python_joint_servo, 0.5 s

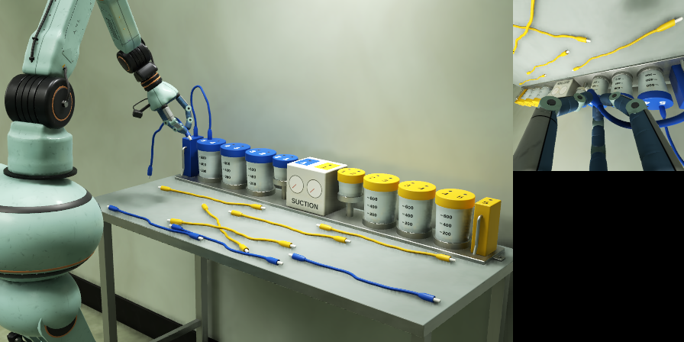R joints -22 24 115 -60 37 35, 505 73 228, 40 -38 -84, 78 62 9, 10, tips 0 -18 144, 9 5 145, -8 4 145. Torso joints 315. Base. Camera -908 -1455 676, 72 64 -27, 66 -75 0
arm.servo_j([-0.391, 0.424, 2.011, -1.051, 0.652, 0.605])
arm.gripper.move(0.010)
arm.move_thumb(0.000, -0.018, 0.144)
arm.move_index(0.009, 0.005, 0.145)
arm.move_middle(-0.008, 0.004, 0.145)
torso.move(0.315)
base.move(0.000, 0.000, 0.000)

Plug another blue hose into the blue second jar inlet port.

arm.servo_j([-0.390, 0.426, 2.008, -1.048, 0.652, 0.602])
arm.gripper.move(0.000)
arm.move_thumb(0.000, -0.011, 0.141)
arm.move_index(-0.011, -0.003, 0.132)
arm.move_middle(0.009, -0.001, 0.135)
base.move(0.034, 0.018, 0.000)
